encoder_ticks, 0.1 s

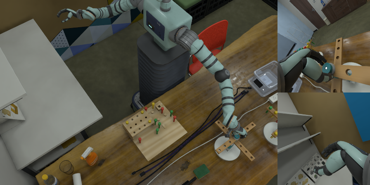R joints 24 44 0 120 134 99 -88, 524 -427 580, 97 -4 -22, -1 -99 15, 42, tips 13 12 104, 18 67 105, 3 67 105. L joints -24 57 37 63 54 -99 118, 44 811 245, 1 0 -100, 68 -73 1, 37, tips 13 -15 104, 18 -64 105, 3 -65 105. Torso joints 426. Base. Camera 849 931 1809, -28 -41 -87, -80 60 -3
2320,2549,2046,3417,3578,3172,1049,42,13,12,104,18,67,105,3,67,105,1774,2697,2468,2763,2659,924,3387,37,13,-15,104,18,-64,105,3,-65,105,426,0,0,2048

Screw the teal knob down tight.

2319,2548,2046,3416,3578,3170,1050,42,13,12,104,17,66,105,3,67,105,1917,2730,2449,2593,2660,781,3591,38,13,-14,104,18,-64,105,3,-65,105,427,0,0,2048
